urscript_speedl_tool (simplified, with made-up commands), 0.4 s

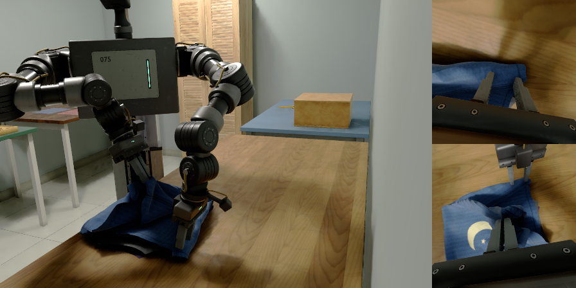R -213 352 970, 46 87 -20, -37 -2 -93, 4. L -101 484 851, -24 96 10, -37 0 -93, 38. Base. Camera 527, -1 26 97, 100 4 0

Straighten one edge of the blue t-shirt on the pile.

right: speedl(in_tool([0.000, 0.000, 0.000, 0.00, 0.00, 0.00]), a=5)
right: rq_move(255)
left: speedl(in_tool([0.008, 0.000, 0.045, 0.00, 0.00, 0.00]), a=5)
left: rq_move(168)
set_base([0.000, 0.000, 0.000])
